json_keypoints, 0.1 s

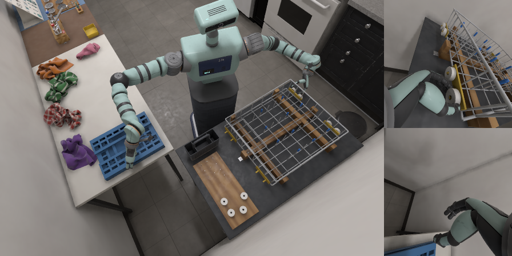R 526 -532 1101, -12 -32 -94, 94 -34 0, 45, tips 13 10 105, 20 68 105, 6 68 105. L 209 496 916, 16 -94 -30, -81 -30 50, 32, tips 12 -16 104, 20 -60 105, 6 -62 105. Base. Camera 923 -201 2101, -45 0 -89, 19 98 -10
{"right": {"points": [540.1, -493.6, 1213.6, 495.2, -521.4, 1101.0, 556.4, -543.6, 1100.9], "thumb": [12.7, 10.0, 104.6], "index": [20.4, 67.8, 105.2], "middle": [5.7, 67.8, 105.3]}, "left": {"points": [189.5, 609.3, 952.2, 187.6, 488.7, 929.4, 230.0, 504.2, 903.3], "thumb": [12.1, -16.2, 104.5], "index": [20.1, -60.2, 105.1], "middle": [5.5, -61.7, 105.2]}, "base": [0.0, 0.0, 0.000]}

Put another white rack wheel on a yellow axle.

{"right": {"points": [540.1, -493.8, 1213.6, 495.1, -521.4, 1101.0, 556.3, -543.6, 1100.8], "thumb": [13.4, 9.8, 104.4], "index": [20.3, 67.9, 105.2]}, "left": {"points": [189.8, 608.3, 952.3, 187.0, 487.3, 930.1, 231.1, 503.4, 903.1], "thumb": [12.1, -14.2, 104.5], "index": [20.1, -61.2, 105.1], "middle": [5.3, -62.1, 105.1]}, "base": [0.0, -0.1, 0.000]}
